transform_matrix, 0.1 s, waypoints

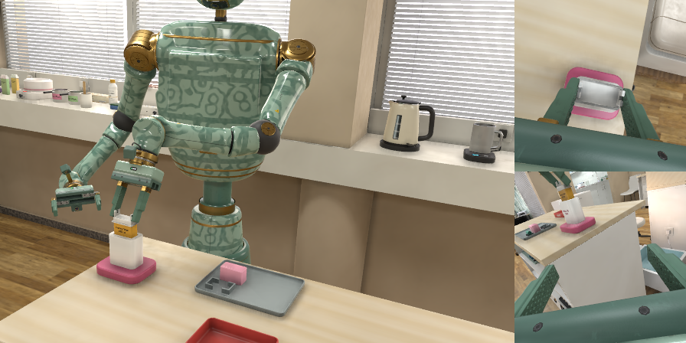R 258 -371 44, 85 53 -7, 52 -85 -5, 110. L 505 -113 150, 49 -14 -86, -27 -96 0, 51. Base. Camera 1448 301 563, -95 -11 -28, -13 99 6
right matrix: 0.085 0.524 0.847 0.258 -0.003 -0.850 0.526 -0.371 0.996 -0.047 -0.071 0.044; gripper: 0.110
left matrix: 0.833 -0.266 0.485 0.505 -0.228 -0.964 -0.138 -0.113 0.505 0.004 -0.863 0.150; gripper: 0.051
base: 0.000 0.000 0.000

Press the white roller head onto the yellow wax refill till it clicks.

right matrix: 0.084 0.524 0.848 0.258 -0.003 -0.850 0.526 -0.371 0.996 -0.046 -0.070 0.045
left matrix: 0.834 -0.267 0.483 0.505 -0.228 -0.964 -0.139 -0.111 0.502 0.006 -0.865 0.154; gripper: 0.041
